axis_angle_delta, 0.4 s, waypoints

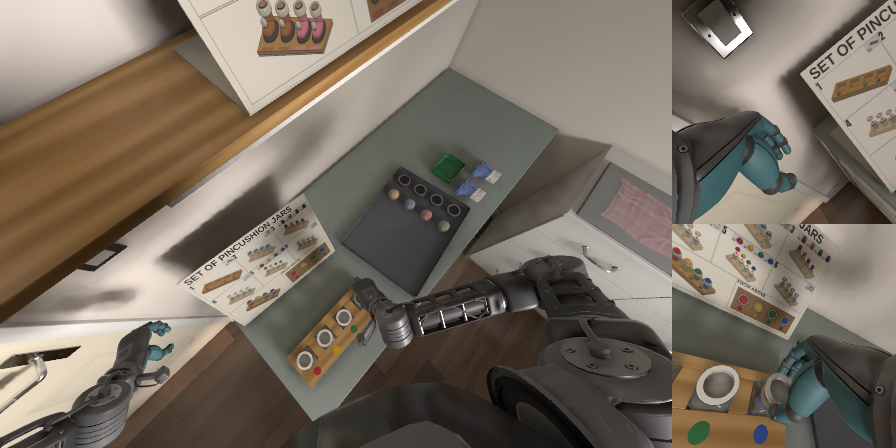R 227 -111 102, -9 -1 -100, 99 11 -9, 44, tips 15 15 125, 24 74 126, 6 75 125, -10 41 61. L 296 428 209, 0 2 -100, -96 -28 -1, 29, tips 15 -25 124, 24 -69 125, 6 -69 126, -10 -40 66. Base. Head -19 69. Camera 213 -18 872, 34 -12 -93, -33 -94 0

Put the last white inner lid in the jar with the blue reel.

right position: 0.1 -0.1 -0.7; rotation: -0.06 1.00 -0.02 2.8; gripper: 3.0; thumb: 0.0 0.5 0.0; index: 0.0 -0.3 0.0; middle: 0.0 -0.1 0.0; ring: 0.0 0.0 0.1
left position: 0.0 0.0 0.0; gripper: 2.9; thumb: 0.0 0.0 0.0; index: 0.0 0.0 0.1; middle: 0.0 0.0 0.0; ring: 0.0 0.0 0.0
base: 0.0 0.0 0.0
head: 0.1 0.0
